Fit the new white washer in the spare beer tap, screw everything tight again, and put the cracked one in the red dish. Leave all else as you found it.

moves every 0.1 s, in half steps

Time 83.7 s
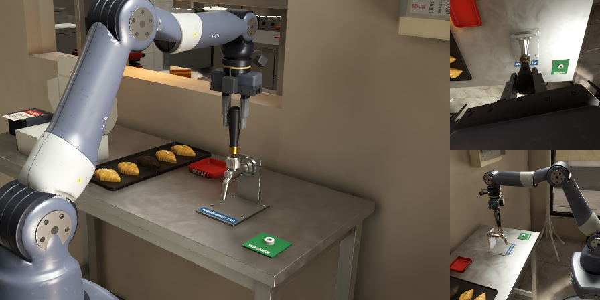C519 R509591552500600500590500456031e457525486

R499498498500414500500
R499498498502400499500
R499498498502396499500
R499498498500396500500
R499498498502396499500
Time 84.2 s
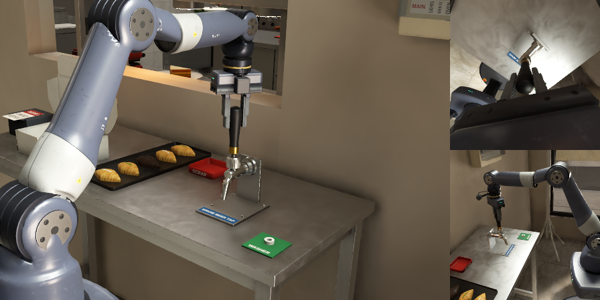C519 R509591552499600500590501543031e457526487

R499498498502396499500
R499498498502398499500
R499498498501396497500
R499498498502398499500
R499498498502398499500
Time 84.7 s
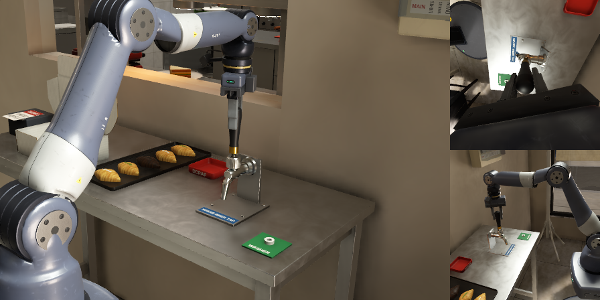C519 R509591552499600499515501599031e457526487

R499498498502396499500
R499498498502396499500
R499498498502396499500
R499498498503398501500
R499498498503396501500
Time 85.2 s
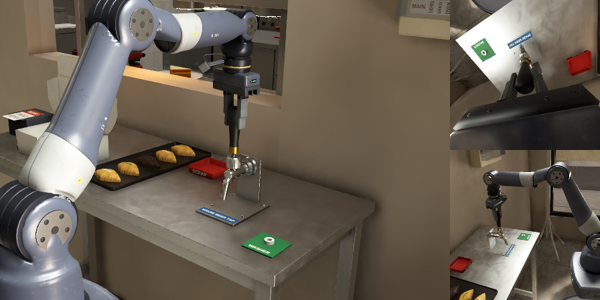C519 R509591552500600499426501568031e457526487

R499498498503396501500
R499498498503396501500
R499500498503398501500
R499498498501398502500
R499498498500396500500
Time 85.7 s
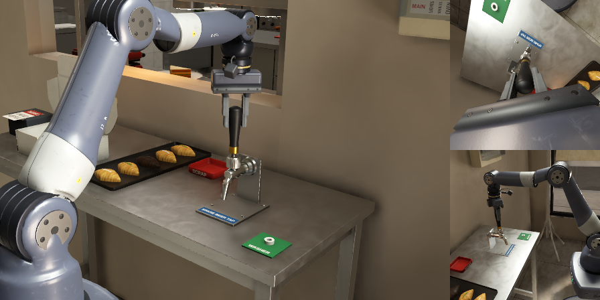C519 R509591552501600500403501477031e456525486

R499498498500396500500
R499498498500396500500
R499498498500396500500
R499498498500396500500
R499498498500398500500
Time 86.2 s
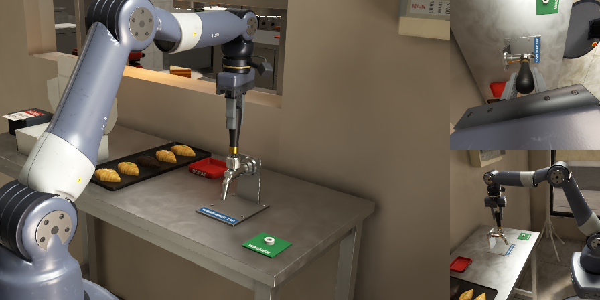C519 R509591552500600500465500406031e456525486

R499498498500398500500
R499498498502398499500
R499498498502398499500
R499498498502402499500
R499500498502440499500
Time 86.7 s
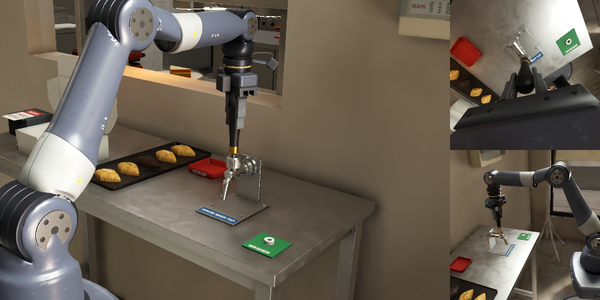C519 R509591552500600500556500417031e457525486

R499500498502478499500
hold
hold
R499500498500504500511
R499500498500512500500
